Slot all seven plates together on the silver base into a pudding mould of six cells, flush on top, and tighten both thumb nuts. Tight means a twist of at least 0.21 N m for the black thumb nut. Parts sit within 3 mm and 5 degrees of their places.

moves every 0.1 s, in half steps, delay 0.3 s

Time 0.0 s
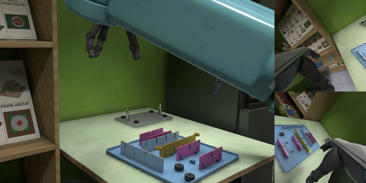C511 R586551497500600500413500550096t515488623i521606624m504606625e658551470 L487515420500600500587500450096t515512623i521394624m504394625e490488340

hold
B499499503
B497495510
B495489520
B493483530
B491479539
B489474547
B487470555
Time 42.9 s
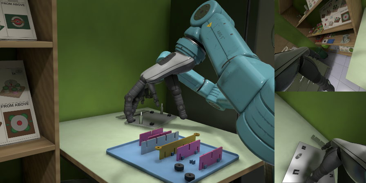C511 R517580579507599493444510582072t515488623i515606624m506544574e590565550 L511546399500600500599500517096t515512623i521394624m504394625e548531339

Re482524499 L498532501e488526497
Re480526498 L500534500e487526495
Re480526498 L500536500499500498500e487528495
Re480522500 L500532500e487524495
R500500500e482520499 L503528501500500500500e489520494
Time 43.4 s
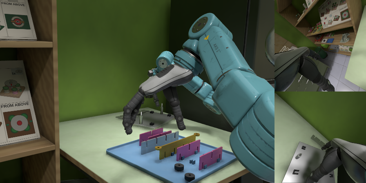C511 R517580579507599493444510582072t515488623i515606624m506544574e587569550 L511553399500600500599500517096t515512623i521394624m504394625e545536338

Re487518499 L502522499e493516494
L503512501
hold
hold
L500502500500500500500
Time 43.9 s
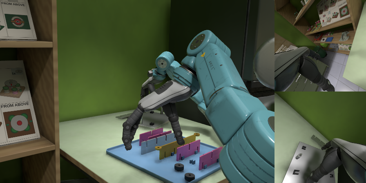C511 R517580579507599493444510582072t515488623i515606624m506544574e582575549 L511561398501600500599499517096t515512623i521394624m504394625e542542336

hold
hold
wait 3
R496502511501498502500t500502501i500492502
R492504521t500508502i500486502
R484508539503496503500t500511501i500484497
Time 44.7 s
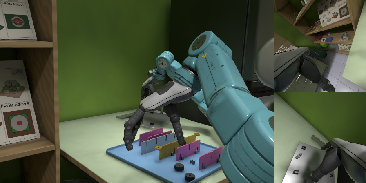C511 R517580579507599493444510582072t515488623i515606624m506544574e582575549 L511561399500600500599500517096t515512623i521394624m504394625e542542336

R478510555507492506500t500512501i500488494
R473512564508492508500t500510498i500489487
R472514567506492508500t500509493i500496493
R471514569506492508500t500511485i500496492
R473514568508492508500t501511489i500499500
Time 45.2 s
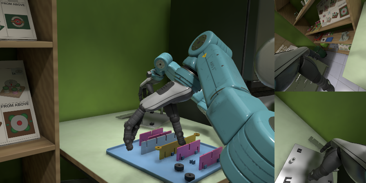C511 R514581587505600495441507580052t515499625i515587622m506544574e581574549 L511561399500600500599500517096t515512623i521394624m504394625e542542336

R472516560507492506500t500512500i501489495m500500498
R471522554506494504500t499499501i500498496m500500501
R472530545t499500497i500501500m500500501
R474536535t500507494i500497501m500500499
R475538528t500497497i500502498m501500500
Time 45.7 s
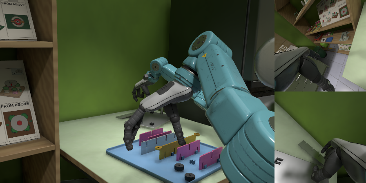C511 R506585605500600500435500576030t516516613i516578613m506544574e577567549 L511561399500600500599500517096t515512623i521394624m504394625e542542336

R476534526501500502500t500498500i500500499m500499500
R481526521t501503499i501495497m500500498
R487516515t500499500i500501500m499500500
R494506507501500502500t500504499i500497499m500500498
Rt500496497i499505500m500500502
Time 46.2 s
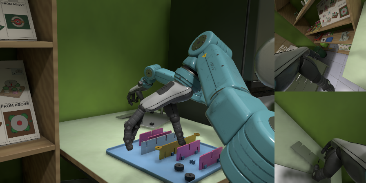C511 R500594614499600501434498575029t515516611i516577609m507543574e568558547 L511561399500600500599500517096t515512623i521394624m504394625e542542336

hold
R498500501
hold
hold
R500506500502500499500
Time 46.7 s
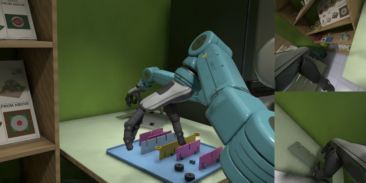C511 R498596616498600502434497575029t516516608i516577609m506543574e564556545 L511561399500600500599500517096t515512623i521394624m504394625e542542336

R499512498501500497500
R501516497502500495500
R498518496501502493500
R498518496501502493500
R498512496
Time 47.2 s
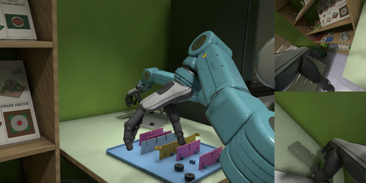C511 R498598616499600502434497575031t516515608i516579609m506543574e564557545 L511561399500600500599500517096t515512623i521394624m504394625e542542336

R501506497
hold
R500502500
hold
hold
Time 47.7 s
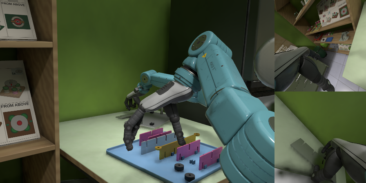C511 R498601615503600504434499575031t516515608i516579609m506543574e564557545 L511561399500600500599500517096t515512623i521394624m504394625e542542336

hold
R500502500
R500506500
R500510500499500498500
R501510502
R498510501
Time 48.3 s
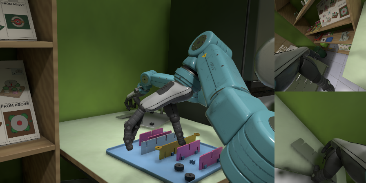C511 R498602615503600503434499575031t516515608i516579609m506543574e564557545 L511561399500600500599500517096t515512623i521394624m504394625e542542336

R500510500
R500510500
R501510502
hold
R500500500
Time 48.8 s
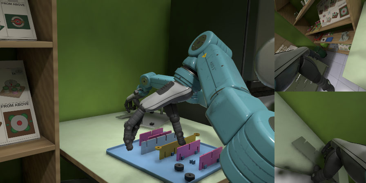C511 R498604615504600503434500575031t516515608i516579609m506543574e563558545 L511561399500600500599500517096t515512623i521394624m504394625e542542336

hold
hold
hold
hold
hold
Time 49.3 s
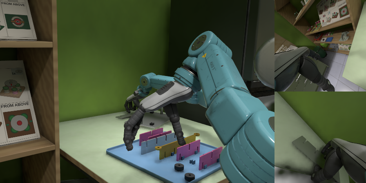C511 R498605615504600503434500575031t516515607i516579609m506543574e563558545 L511561399500600500599500517096t515512623i521394624m504394625e542542336

hold
R501502502497500497500
R501504502496500495500
R497502499t500501501
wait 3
Rt501502498i501498499
